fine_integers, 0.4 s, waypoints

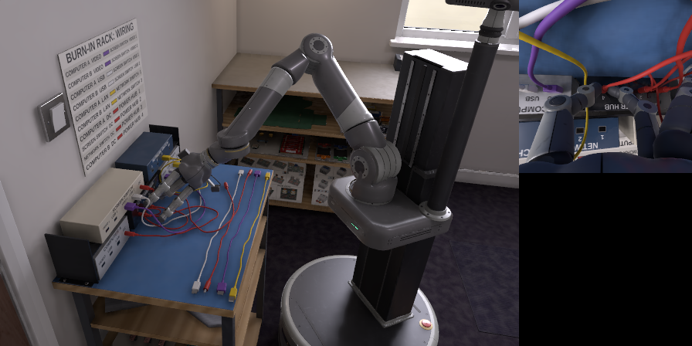R 662 -225 36, 73 -30 -61, 42 91 6, 8, tips 0 -18 175, 30 125 157, 0 13 177, -30 127 155. Base. Camera 811 855 756, -34 -78 -52, -92 38 3
66183,-22516,3555,5108,21776,-1734,759,0,-1823,17504,3034,12521,15655,0,1265,17714,-3034,12675,15494,0,0,0

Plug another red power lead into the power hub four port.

65586,-22152,4169,5228,21821,-1701,1911,0,-2198,17602,3034,12451,15677,0,1980,17829,-3034,12375,15785,12,-6,-6
